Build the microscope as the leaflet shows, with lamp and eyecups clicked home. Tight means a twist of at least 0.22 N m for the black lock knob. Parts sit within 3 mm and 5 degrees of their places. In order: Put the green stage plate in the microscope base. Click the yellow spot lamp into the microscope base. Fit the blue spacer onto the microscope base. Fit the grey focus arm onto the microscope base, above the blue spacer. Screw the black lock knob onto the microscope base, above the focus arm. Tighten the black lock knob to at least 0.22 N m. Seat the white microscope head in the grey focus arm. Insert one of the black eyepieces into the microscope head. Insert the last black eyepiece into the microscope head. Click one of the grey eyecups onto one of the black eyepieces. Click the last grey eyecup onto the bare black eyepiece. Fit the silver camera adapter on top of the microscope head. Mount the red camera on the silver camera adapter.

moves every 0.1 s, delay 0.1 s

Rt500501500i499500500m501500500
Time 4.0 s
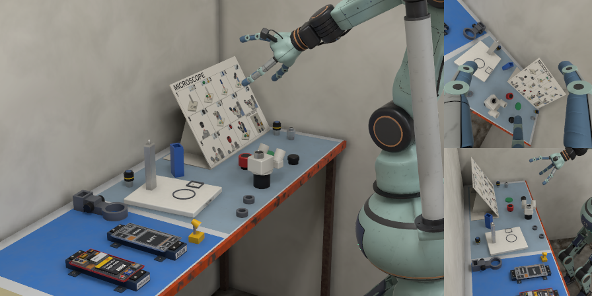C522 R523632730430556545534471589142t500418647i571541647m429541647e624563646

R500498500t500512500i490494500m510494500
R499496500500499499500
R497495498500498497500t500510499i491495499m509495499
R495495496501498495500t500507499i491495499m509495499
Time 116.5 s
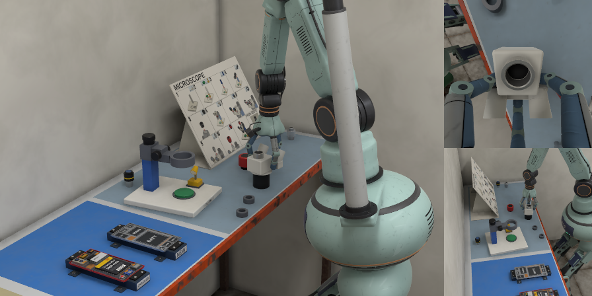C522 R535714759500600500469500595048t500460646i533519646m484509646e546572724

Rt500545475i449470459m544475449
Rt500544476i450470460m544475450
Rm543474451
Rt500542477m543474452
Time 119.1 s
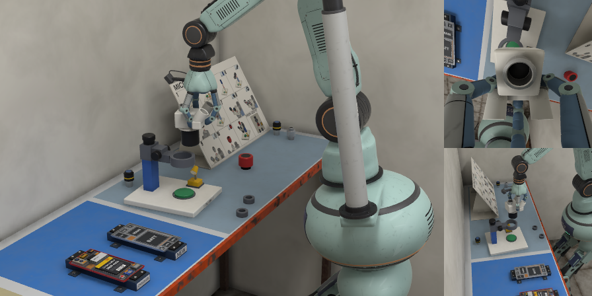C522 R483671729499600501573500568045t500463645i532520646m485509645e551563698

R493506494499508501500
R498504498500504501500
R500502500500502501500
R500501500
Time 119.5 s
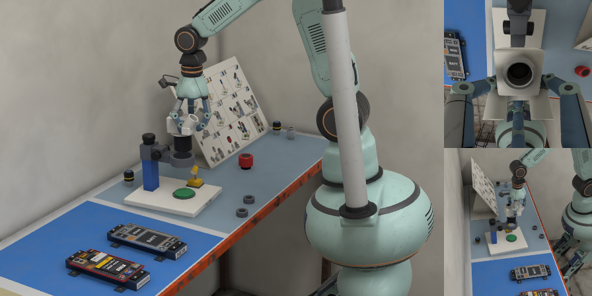C522 R480674726499600501580500560045t500463645i532520646m485509645e548564698

hold
R501498500501500502500
hold
hold
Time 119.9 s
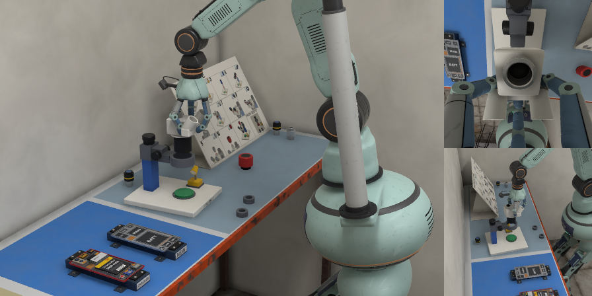C522 R480675726498600501580501560045t500463645i532520646m485509645e548564698

hold
R500498500
R499500500
R499502499500500502500
R499503499
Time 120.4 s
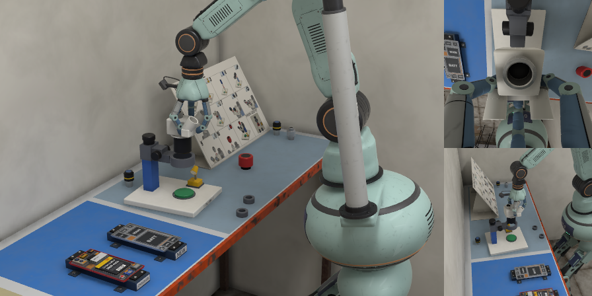C522 R479676726497600501580502560045t500463645i532520646m485509645e548564698

R500503499
R500503500
R500503500
R501503500
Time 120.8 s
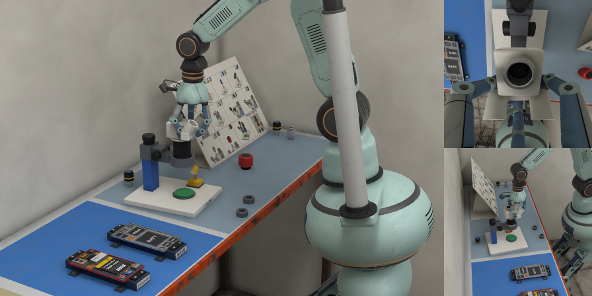C522 R479678726497600501580502560045t500463645i532520646m485509645e547565699

R501503499
R500503500
R500504500
R501504500
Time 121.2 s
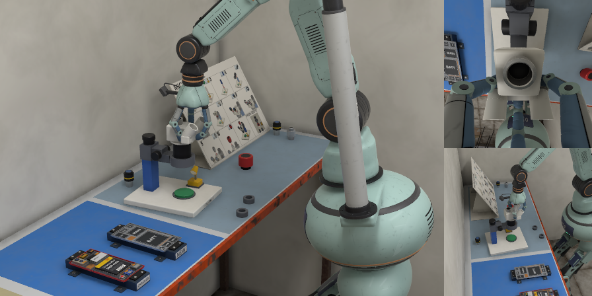C522 R479680726497600501580502560045t500463645i532520646m485509645e546565699

R501503500i450469459m543475454
R500503500
R500503500
R500503500
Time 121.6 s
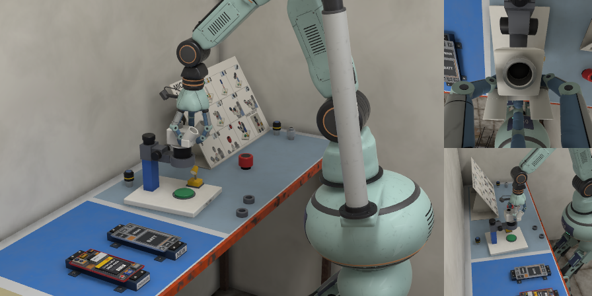C522 R479683726497600501580502560045t500463645i532520646m485509645e544566700

R500503500
R500503499
R500503499
R501503500
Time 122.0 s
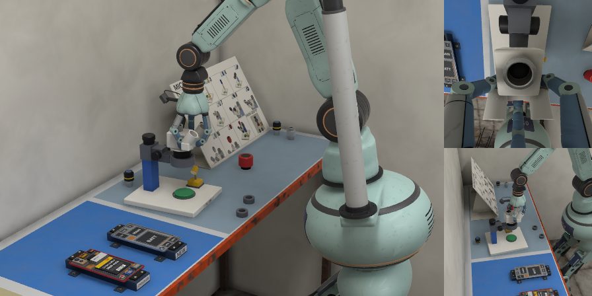C522 R479685726497600501580502560045t500463645i532520646m485509645e543566700

R501503500
R500503500
R500504500
R500503500
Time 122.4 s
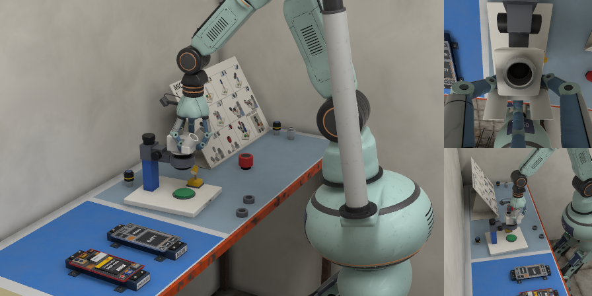C522 R479688726497600501580502560045t500463645i532520646m485509645e541567701

R501503500
R501503500
R500503500
R500502500
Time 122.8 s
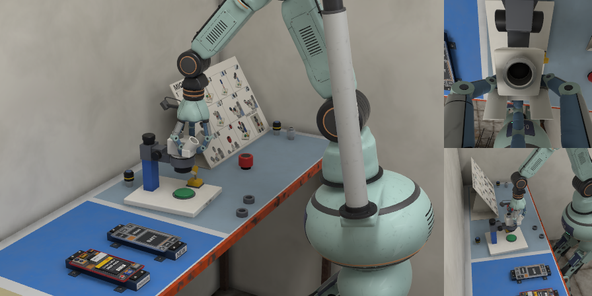C522 R479690726497600501580502560045t500463645i532520646m485509645e540568702

R500500500
hold
R500500500m543476455
hold
R500498500
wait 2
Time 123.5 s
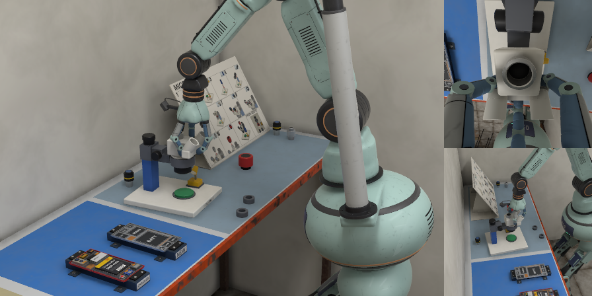C522 R479691726497600501580502560045t500463645i532520646m485510645e540568702

hold
R500498500
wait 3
R500500500500500500500t500535484i456473470m538479467
Rt500515496i480488493m517490491
Rt500499500i500500501m500500501
Rt500497500i502501500m498501500
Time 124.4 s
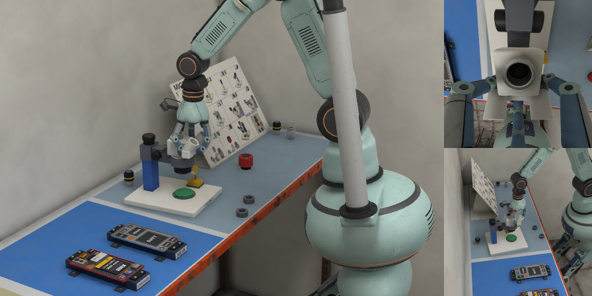C522 R479690726497600501580502560046t500462646i532520646m485510645e540568702

Rt500496500i503502500m497502500
Rt500487500i511507500m478513500
Rt500485500i513507500m470517499
Rt500492501i508504500m479512500
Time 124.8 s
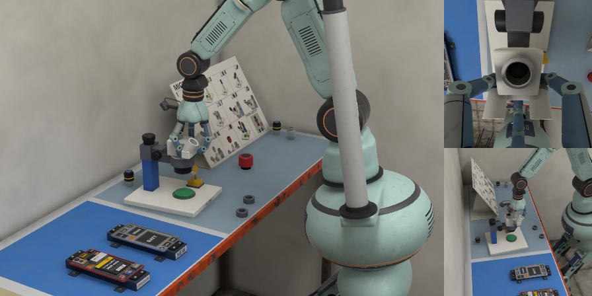C522 R479690726497600501580502560068t500452646i540524647m472517647e540568702

Rt500502501i499499500m492504500
Rt500505500
Rt500504500
hold
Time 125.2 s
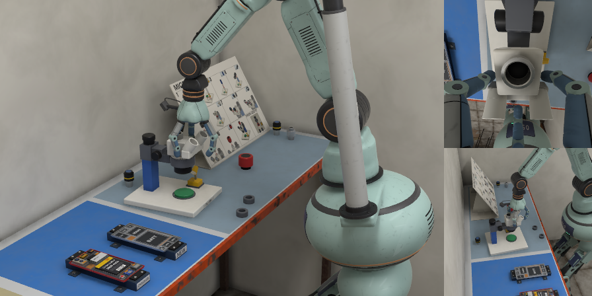C522 R479690726497600501580502560081t500451646i542525647m458524646e540568702

hold
Ri500499500
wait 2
R500492500
R500483500t500506500i495497500m505497500
R501474499t500512500i489494500m510494500
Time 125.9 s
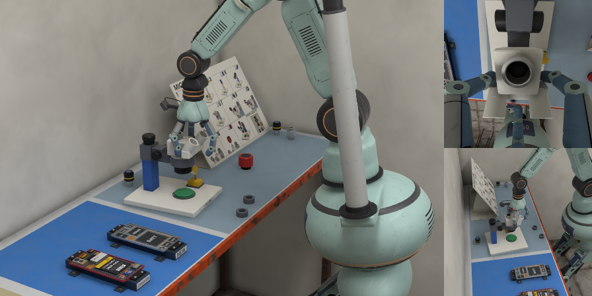C522 R479688726497600501580502560080t500452647i542524647m459524646e542567701

R500468500500500502500t500512500m510494500
R495465506499500507500t500507500m506496500
R490468512498500512500t500512497i485491496m515491496
R483474520498500515500t500503500i496498500m504498500
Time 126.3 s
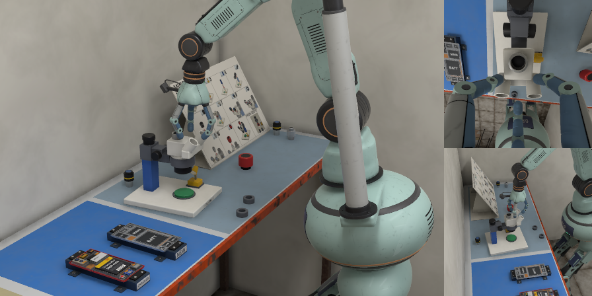C522 R477674728489599500580509559056t500465647i531518647m469518647e552563698

R476482528497500517500t500513496i484491494m516491494
R471491534496500517500t500497502i503502502m497502502
R468500537495500515500
R467511537495500513500t500494502
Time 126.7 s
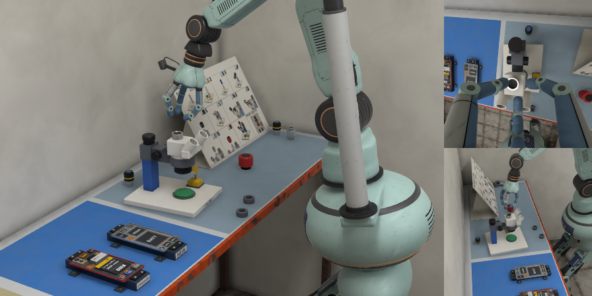C522 R466667740465594495575531558038t500472646i523513645m478513645e548565703

R469520535494500511500t500498500
R471527532493500509500
R473533529493499507500
R475539523492499505500
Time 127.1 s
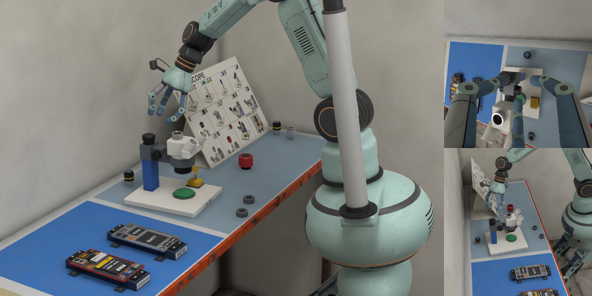C522 R452676755452586485569548554048t500468646i528516647m472516647e534575718

R477543518492499503500
R478546513492499501500
R480547508493498499500
R482544501494498497500
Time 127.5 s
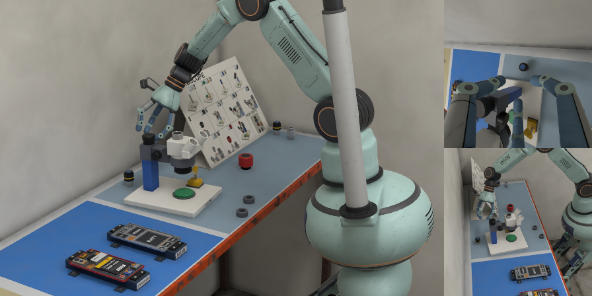C522 R442695762450582474566556550048t500468646i528516647m472516647e521592732

R484538497496499496500
R488527495497499497500
R493515495
R497508497
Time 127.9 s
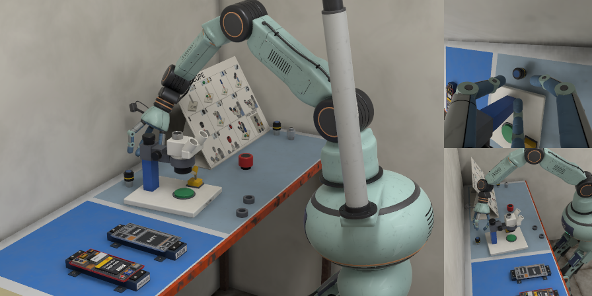C522 R436709761454583468568556548048t500468646i528516647m472516647e514603736

R498503499
R499501500
R500501500500500499500
hold
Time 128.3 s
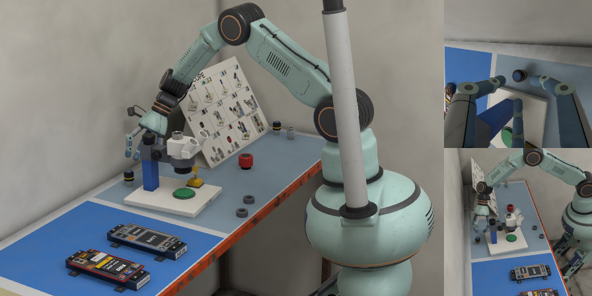C522 R435711761454583468568556548048t500468646i528516647m472516647e514604736

hold
R497507499
R493514498500500501500
R489521495
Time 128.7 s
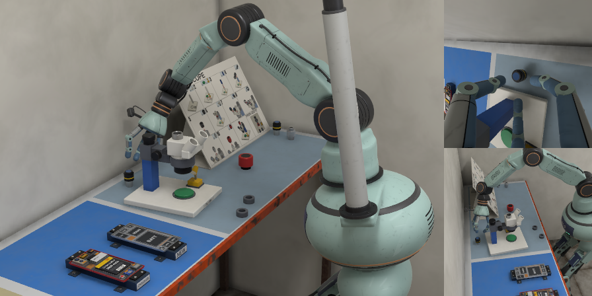C522 R434713760455583468568555548048t500468646i528516647m472516647e512606736

R487523492
R489521491
R492515494
R496507497
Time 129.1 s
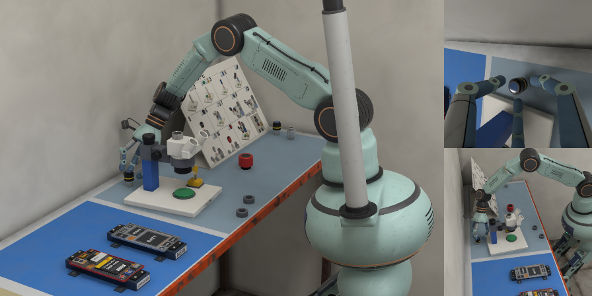C522 R429722757454583468568556548048t500468646i528516647m472516647e508613736

R499502499
hold
Rt500505500i495497500m505497500
hold
Rt500505500i495497500m505497500
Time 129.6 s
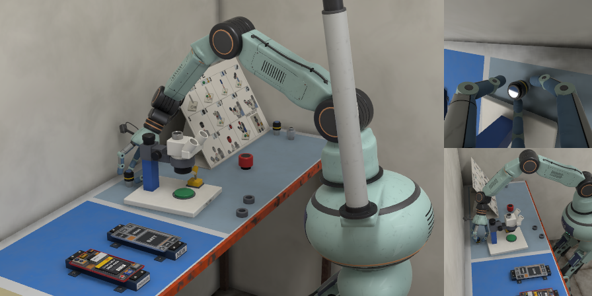C522 R429723757454583468568556548043t500470646i526515647m474515647e508613736

Rt500505500i495497500m505497500
Rt500505500i495497500m505497500
Rt500505500i495497499m505497499
Rt500499500i495497499m501499499
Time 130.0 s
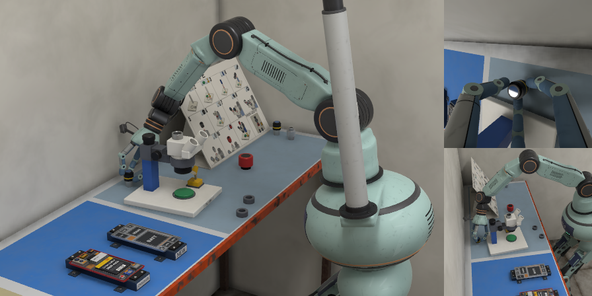C522 R429723757454583468568556548031t500476647i520512647m480512647e508613736

Rt500504498i494497497m506497497
Rt500510496i487493494m514492494
Rt500515494i483490491m519489491
R500500500t500512496i486492493m515492493
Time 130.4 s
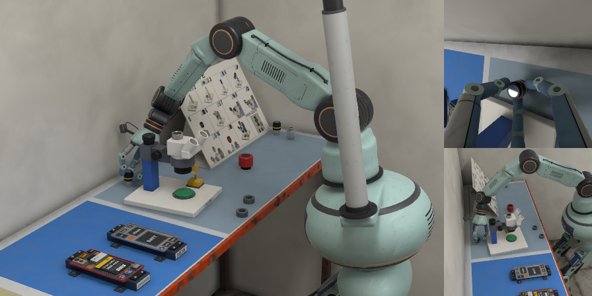C522 R429723757454583468568556548028t500477646i518511646m481511646e508613736

hold
Rt500511495m515491492
Rt500512495i485492492
Rm516491492
R500499500i484491492
R500493500t500513494m517490491
R501485500501498502500i483491491
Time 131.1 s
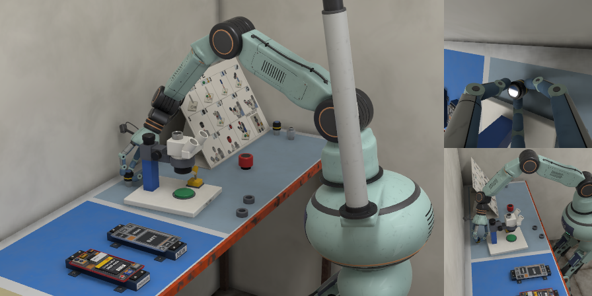C522 R429723757454583468568556548027t500477646i518510646m481511646e508612736

R505475502504495504500
R511467504507492507500t500513494m518489490
R517460505508490508500t500514494i482489490m519489490
R523456506508489508500t500515493i480489489m520488489
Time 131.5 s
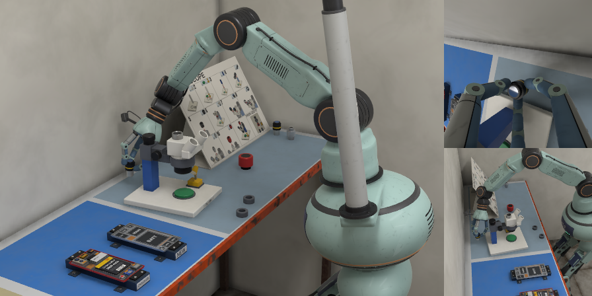C522 R432711758450581470559557558027t500478646i518510646m481511646e514601734

R528455504509488508500
R530457500509488507500
R532457496509488507500
R533460493509488506500
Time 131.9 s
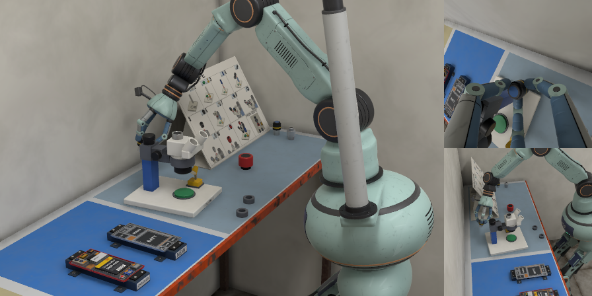C522 R444691759446579472540554574027t500478646i518510646m481511646e527584728

R535462489509487505500
R536465484509486505500
R537468479509486504500
R537472474509486503500
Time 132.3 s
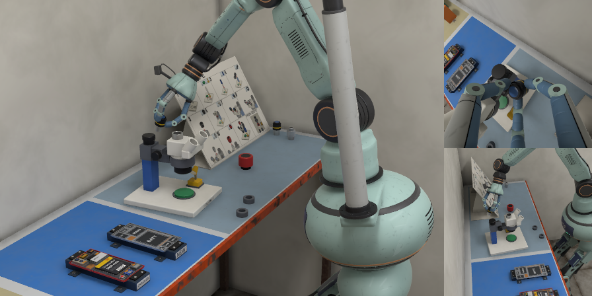C522 R459675753444578472520545587027t500478646i518511646m481511646e541571716

R536477470508485503500
R535481466508485502500
R533486462507485501500
R532491458506485500500
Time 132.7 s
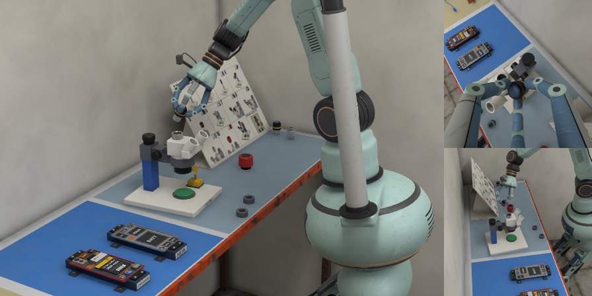C522 R475665740446579471498533594027t500478646i518510646m481511646e555563702

R528497457506485500500
R524502456505485499500
R517508462503487498500
R510513471502489497500
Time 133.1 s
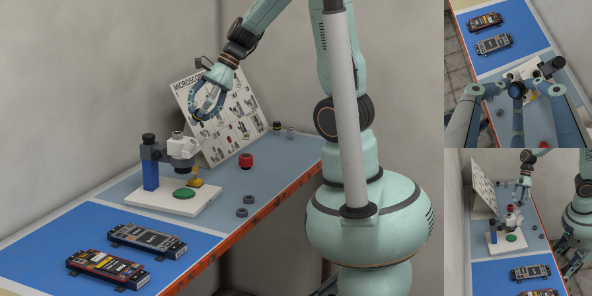C522 R487664721453582467478525594027t500478646i518510646m481511646e564560691

R502513484501492497500
R497511494500495498500
R497507499
R498503500
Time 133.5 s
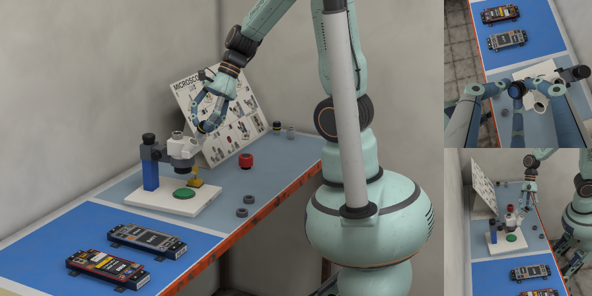C522 R488670715459584464469524592027t500478646i518510646m481511646e562560693

hold
hold
hold
R499501500
R498503500501500500500
